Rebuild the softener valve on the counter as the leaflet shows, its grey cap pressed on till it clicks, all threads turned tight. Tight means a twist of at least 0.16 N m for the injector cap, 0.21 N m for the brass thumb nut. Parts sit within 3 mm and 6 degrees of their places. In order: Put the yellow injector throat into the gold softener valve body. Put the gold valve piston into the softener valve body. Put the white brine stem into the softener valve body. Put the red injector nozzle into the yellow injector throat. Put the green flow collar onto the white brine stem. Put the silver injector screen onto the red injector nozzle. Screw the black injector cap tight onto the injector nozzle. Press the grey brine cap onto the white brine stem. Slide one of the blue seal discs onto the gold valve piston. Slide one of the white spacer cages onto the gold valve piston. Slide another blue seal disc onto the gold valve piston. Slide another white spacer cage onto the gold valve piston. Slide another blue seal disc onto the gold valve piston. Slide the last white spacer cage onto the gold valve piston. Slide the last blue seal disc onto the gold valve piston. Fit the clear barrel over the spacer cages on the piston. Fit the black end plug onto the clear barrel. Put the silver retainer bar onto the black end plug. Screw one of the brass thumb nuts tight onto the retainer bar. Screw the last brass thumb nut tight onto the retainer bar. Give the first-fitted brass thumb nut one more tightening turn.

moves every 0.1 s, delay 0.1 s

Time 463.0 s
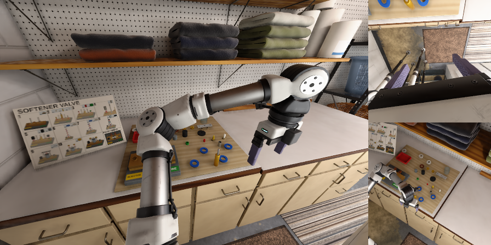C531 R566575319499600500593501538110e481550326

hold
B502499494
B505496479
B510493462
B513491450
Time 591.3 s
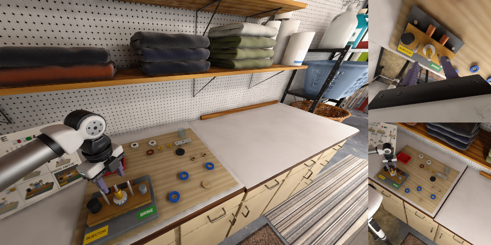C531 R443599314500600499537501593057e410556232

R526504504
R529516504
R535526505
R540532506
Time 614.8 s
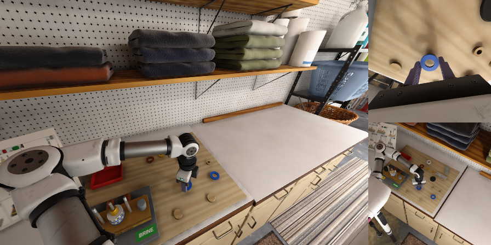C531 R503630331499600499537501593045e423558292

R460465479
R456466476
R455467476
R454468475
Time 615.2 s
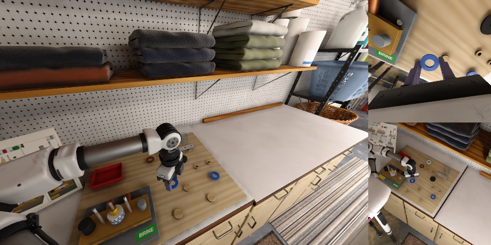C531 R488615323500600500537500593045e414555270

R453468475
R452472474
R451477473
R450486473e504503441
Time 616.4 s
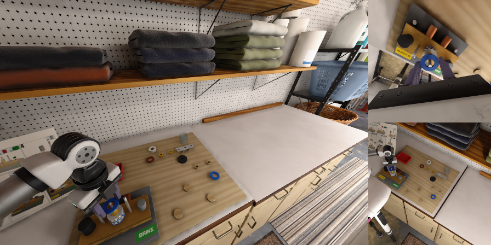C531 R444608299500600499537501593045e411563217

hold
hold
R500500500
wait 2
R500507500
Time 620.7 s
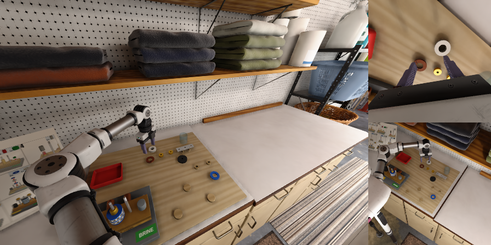C531 R452627390501600499537501593068e428570303

R501512522
R500506510
hold
R500501501
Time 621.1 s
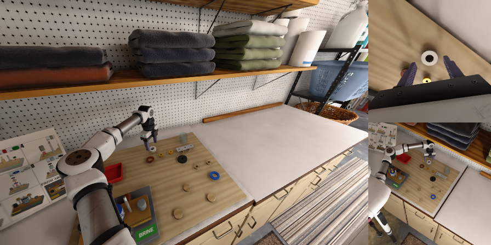C531 R453630396501600500537500593068e432572307

hold
hold
hold
R500506500
R500513500
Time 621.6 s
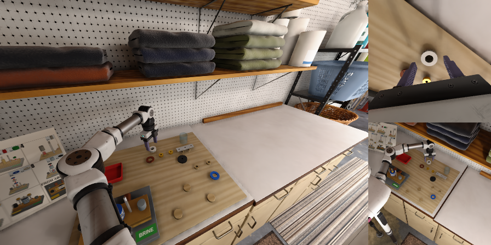C531 R453630396501600500537500593068e432572308

R500516500
R500514500
R500508500
hold
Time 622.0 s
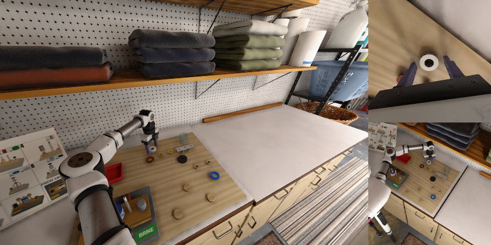C531 R453636396501600500537500593068e431575308

hold
R500500500500500500463
hold
hold
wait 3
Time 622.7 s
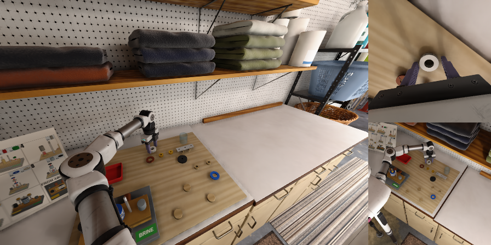C531 R453637396501600500537500593050e431576308

hold
hold
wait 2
R500492499
R500483496
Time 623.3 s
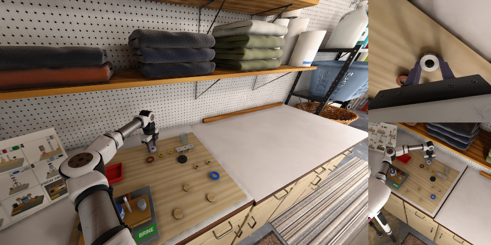C531 R453636396501600500537500593044e431576308

R499475483
R497471467
R496472451
R495476441
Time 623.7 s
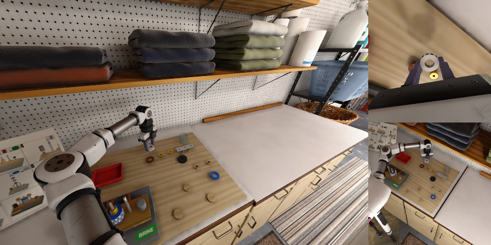C531 R452626386500600500537500593044e426570301

R495479437
R495480437
R496480437
R495480436
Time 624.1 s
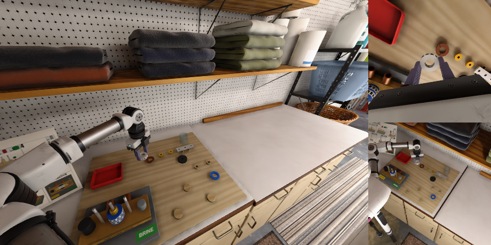C531 R450617359500600501538500593044e414562279

R495479436
R495478437
R495475439
R495472440
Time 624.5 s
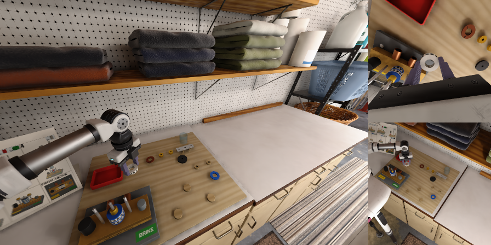C531 R448608332500600500537500593044e409557253

R496471440
R496474442
R496489451e509503450
R497506463
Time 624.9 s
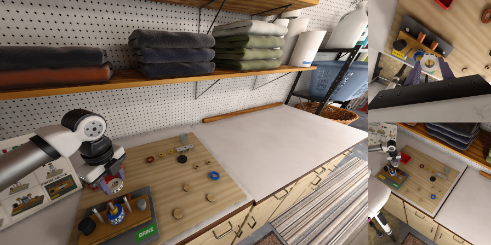C531 R445597305500600500538500593044e412556223

R498519479
R499526492
R500525498
R500520500
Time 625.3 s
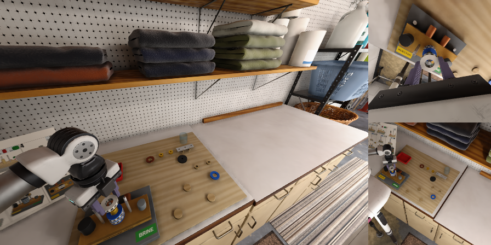C531 R445605299500600499538501593044e412560216

R500511500
hold
hold
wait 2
R500505500
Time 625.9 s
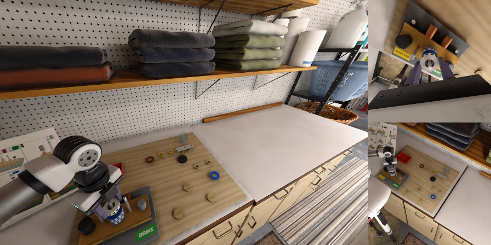C531 R445609299500600499538501593044e411563216

R501511500
R501513500
R500512500
R500507500
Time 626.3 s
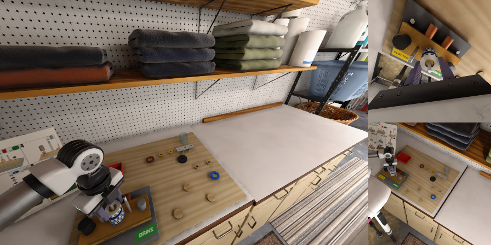C531 R445613299500600499537501593044e411565216

R500503500
hold
hold
R500501500500500500510
hold
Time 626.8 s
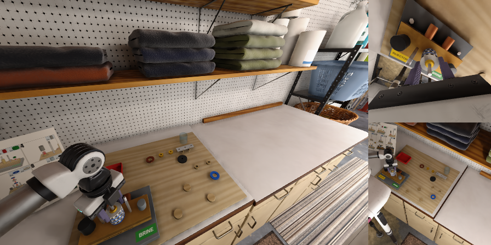C531 R445615299500600499538501593044e411565216

hold
hold
hold
hold
R499493500
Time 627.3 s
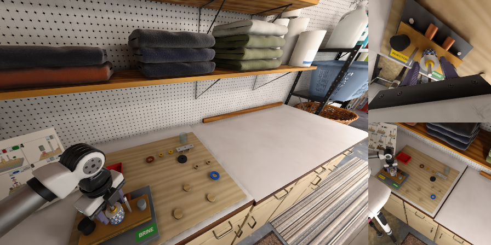C531 R445615299500600499538501593054e411565216

R499484500
R500472500
R502464501500500501514
R510466505e504477510
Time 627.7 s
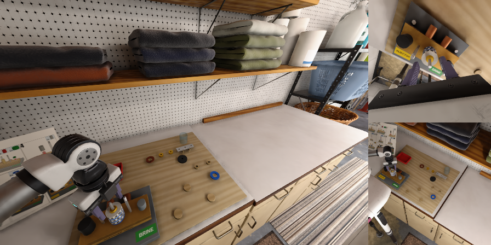C531 R445604300500600499537501593054e412561217

R521475511e502476519
R536487519e500475533
R548498524e498479547
R553507526500500499500e495492560
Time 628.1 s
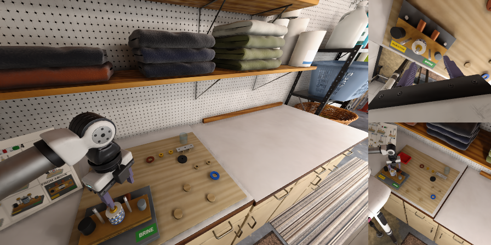C531 R457597305499600499537501593068e413553225

R553514527e494505568
R552519527e499507570
R552521526e505509571
R552522526e511511571
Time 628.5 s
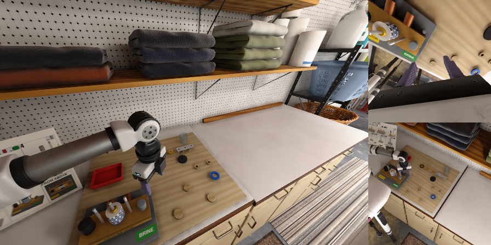C531 R479603316499600499537501593068e412551253

R551523526e518509568
R551523526e523515568
R551522525e528514564
R551523526e534508557
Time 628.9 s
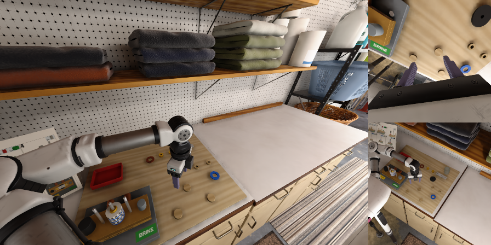C531 R501613327499600499537501593068e419556283

R551523526e539505552
R551523526
R550523526
R546521524
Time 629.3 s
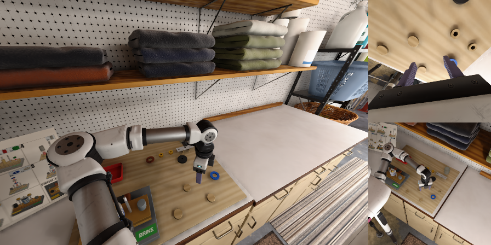C531 R523622338499600499537501593068e435558307

R540519521
R529514515
R518509509
R508504505
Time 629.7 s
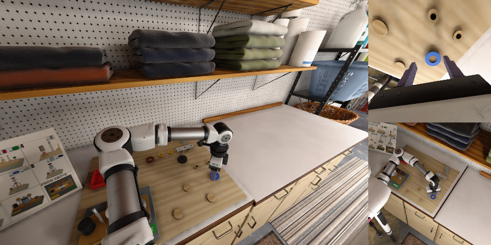C531 R538629346499600499537501593068e451562319

R502502502500500500500
hold
R500500500
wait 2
R500506500
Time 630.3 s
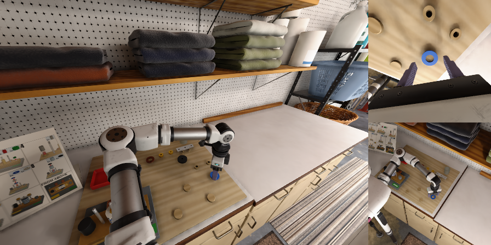C531 R540630346499600499537501593068e453563321

R500512500
R500515500
R500514500
R500509500
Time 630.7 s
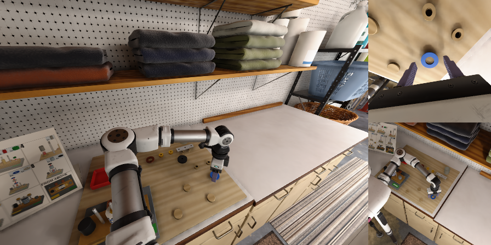C531 R540634347499600500537501593068e453565322

hold
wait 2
R500500500500500500463
hold
hold
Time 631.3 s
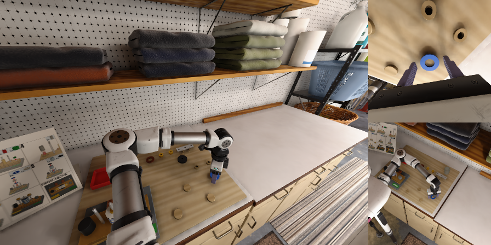C531 R540636347499600499537501593068e454566322

hold
hold
hold
hold
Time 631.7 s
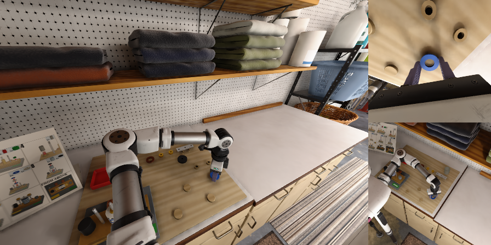C531 R540636347499600499537501593045e454566322

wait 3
R500492500
R497484499
R486475493
R473470486
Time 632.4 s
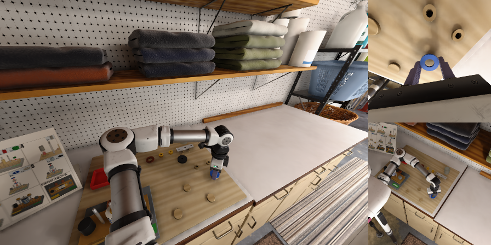C531 R538632346499600500537501593045e453564321

R460471480
R451475476
R447477474
R446478473
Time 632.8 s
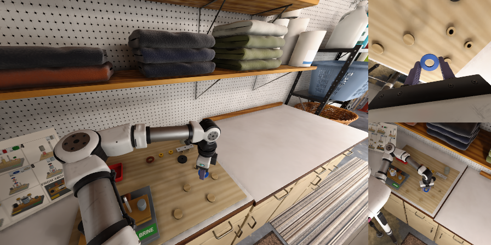C531 R520620337500600500537500593045e438558309

R446479473
R446479473
R446478473
R446478473
